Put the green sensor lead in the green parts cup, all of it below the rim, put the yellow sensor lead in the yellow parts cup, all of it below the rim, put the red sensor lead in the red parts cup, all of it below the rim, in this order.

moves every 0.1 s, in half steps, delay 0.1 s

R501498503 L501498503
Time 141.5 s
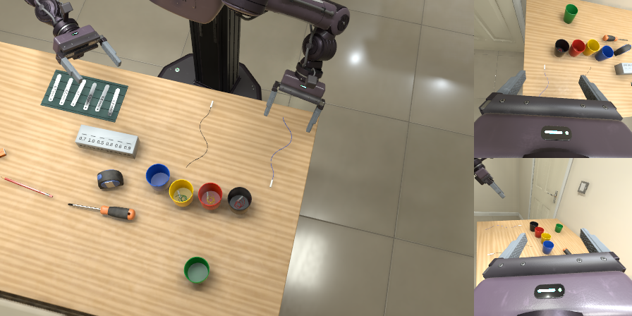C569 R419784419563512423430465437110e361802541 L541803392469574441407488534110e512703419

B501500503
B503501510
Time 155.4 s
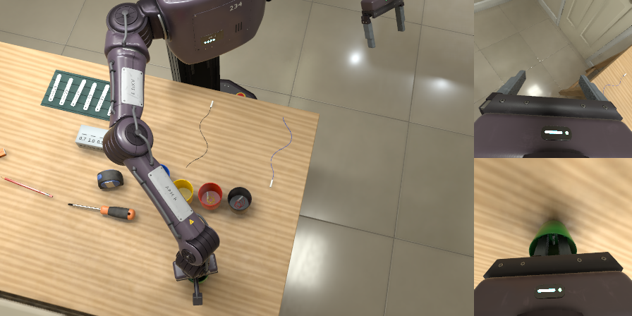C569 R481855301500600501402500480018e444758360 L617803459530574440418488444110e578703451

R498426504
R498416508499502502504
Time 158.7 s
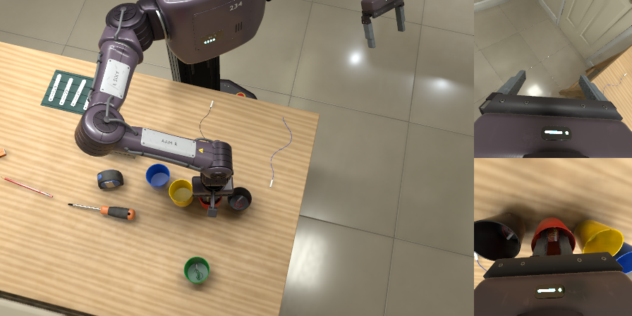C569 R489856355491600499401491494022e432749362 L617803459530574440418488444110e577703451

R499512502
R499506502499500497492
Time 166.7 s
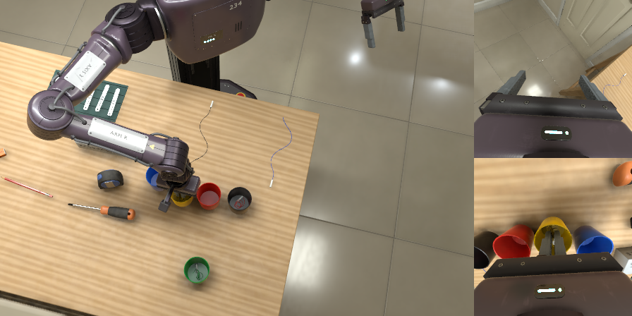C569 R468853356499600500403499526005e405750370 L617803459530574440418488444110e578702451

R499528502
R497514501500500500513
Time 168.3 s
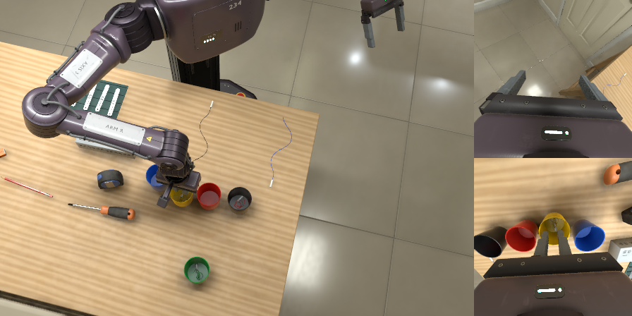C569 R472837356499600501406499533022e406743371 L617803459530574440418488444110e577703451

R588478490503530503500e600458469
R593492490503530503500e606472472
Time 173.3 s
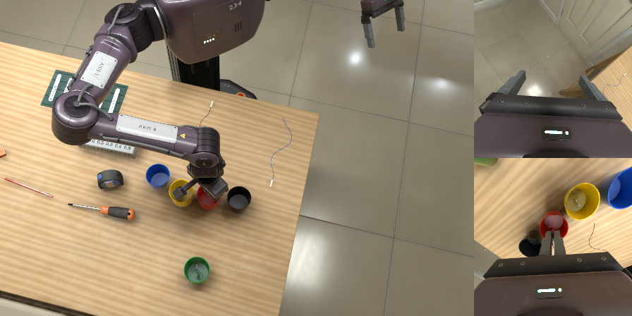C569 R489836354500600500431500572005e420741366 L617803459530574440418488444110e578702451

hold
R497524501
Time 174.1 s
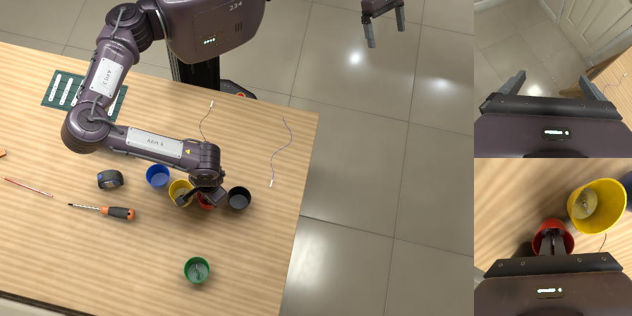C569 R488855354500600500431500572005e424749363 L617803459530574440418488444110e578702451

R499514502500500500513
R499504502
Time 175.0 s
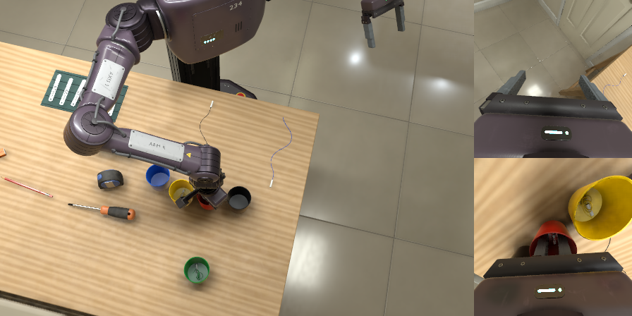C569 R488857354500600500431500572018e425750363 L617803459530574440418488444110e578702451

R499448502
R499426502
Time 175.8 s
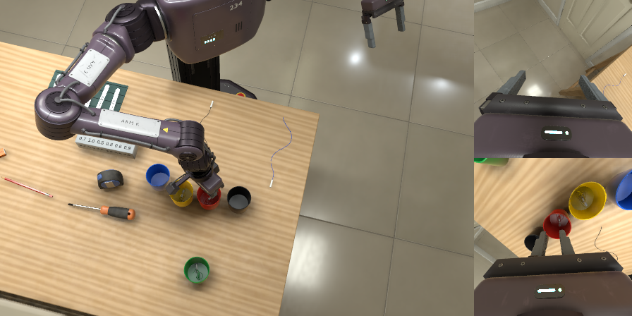C569 R489830353522596485434526570048e403743372 L617803459530574440418488444110e578702451

R499444502479500468540
R496444505479500468540
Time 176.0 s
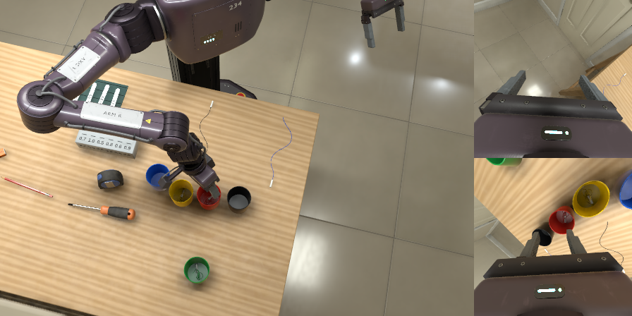C569 R489825353530593480436536568069e394746378 L617803459530574440418488444110e578702451

R490446507478500470534
R486446511479500468500
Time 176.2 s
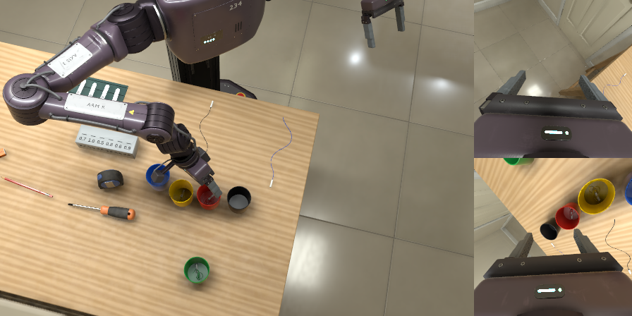C569 R489819354541587472442548565098e385751386 L617803459530574440418488444110e578703451

R483452514480500471500
R487468509487500481500
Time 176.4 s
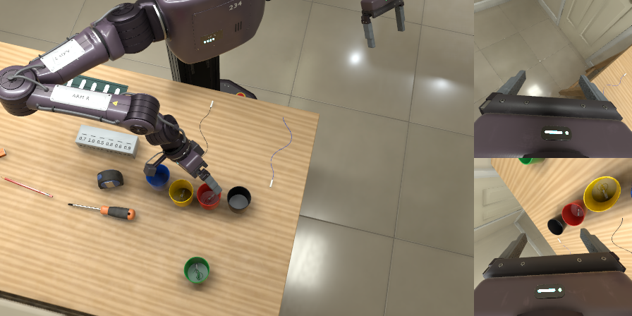C569 R487813355551579466448560561110e377757396 L617803459530574440418488444110e578703451

R494486504493500490500
R497494503498500495500
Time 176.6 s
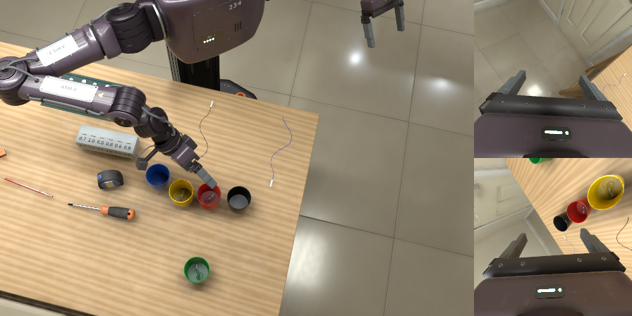C569 R485810356556574463452565558110e374760400 L617803459530574440418488444110e577703451

R493496501499500497500
R481494498497502497500e490534526 Le498500499
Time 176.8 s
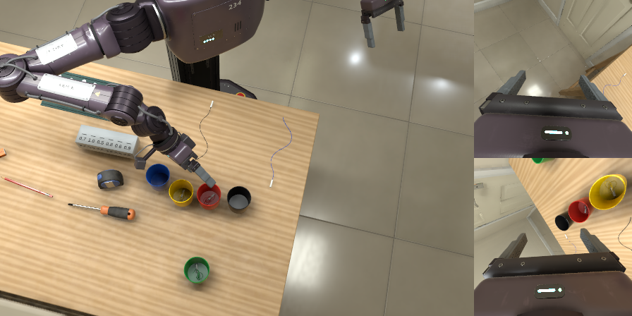C569 R485810356557573462453567558110e373761402 L617803459530574440418488444110e577703451

R478494499498502495500e492558532
R495494506499498493500e502572519
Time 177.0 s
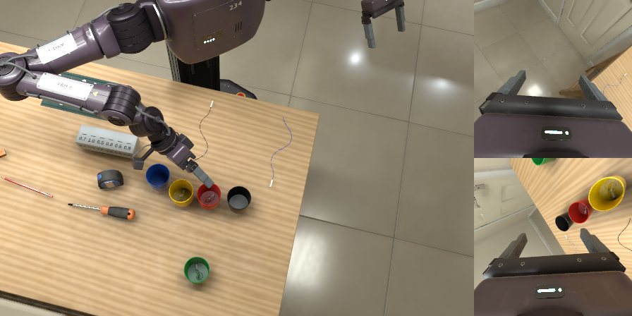C569 R483810355557572461454568558110e372768406 L617803459530574440418488444110e577702451

R515496516501492494500e511564501
R517496510e510534492
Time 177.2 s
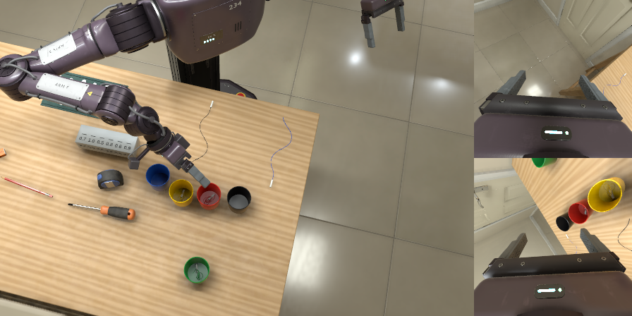C569 R483809356560570462455569557110e373775407 L617803459530574440418488444110e577702451

R507498503501498498500e504508495
Re500498500
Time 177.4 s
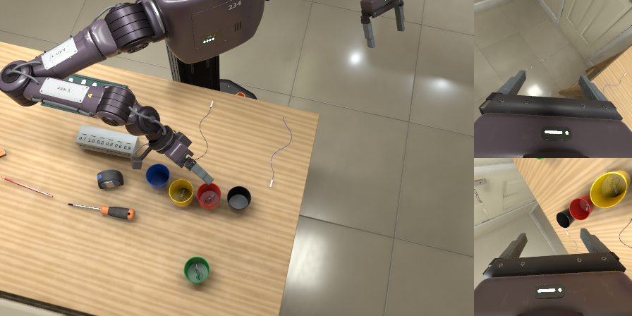C569 R485809357561570463455569556110e374777406 L617803459530574440418488444110e577702451

hold
hold
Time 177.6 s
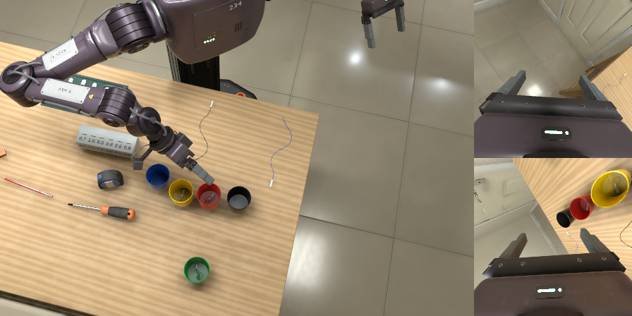C569 R485809357561570463455569556110e374777406 L617803459530574440418488444110e577702451

hold
hold
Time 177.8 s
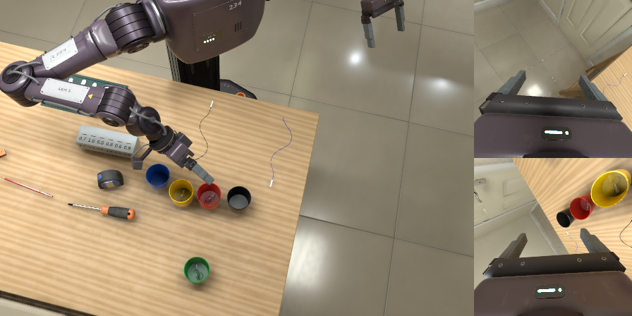C569 R485809357561570463455569556110e374777406 L617803459530574440418488444110e577702451

hold
hold
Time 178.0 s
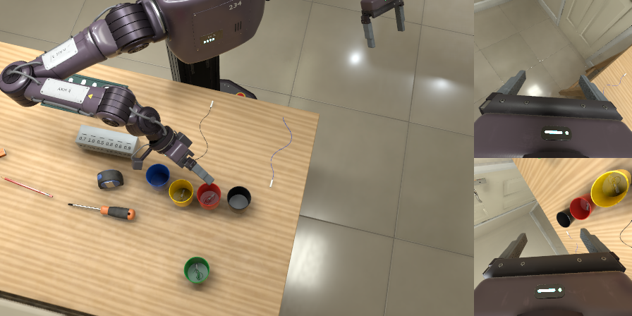C569 R485809357561570463455569556110e374777406 L617803459530574440418488444110e577702451

hold
hold
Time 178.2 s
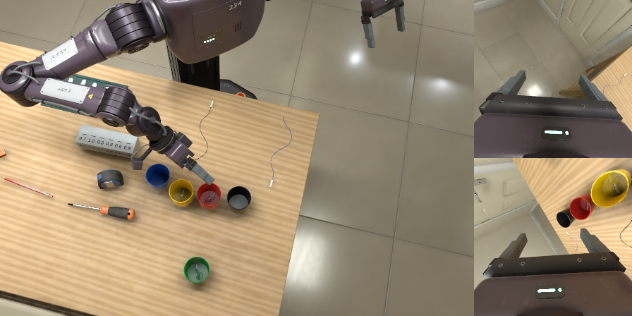C569 R485809357561570463455569556110e374777406 L617803459530574440418488444110e577702451

hold
hold
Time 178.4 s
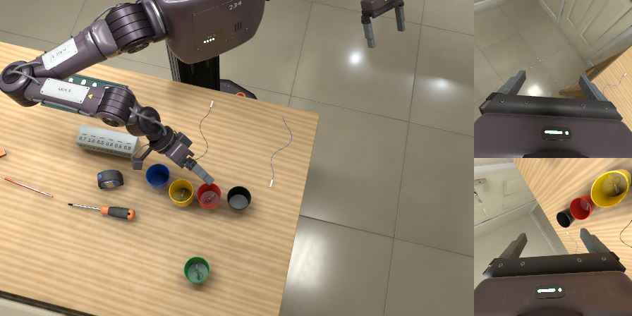C569 R485809357561570463455569556110e374777406 L617803459530574440418488444110e577702451

done
